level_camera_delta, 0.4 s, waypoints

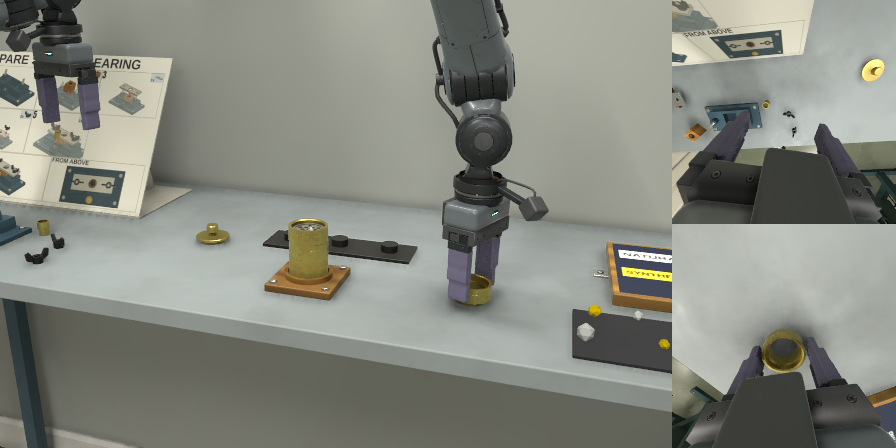R 191 390 874, 0 100 0, 65 0 76, 61. L -443 213 1144, 0 100 0, 84 0 -55, 94. Base. Camera 415, 0 33 94, 100 -1 0

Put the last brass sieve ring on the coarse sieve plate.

R499494500500500500490 B500500500
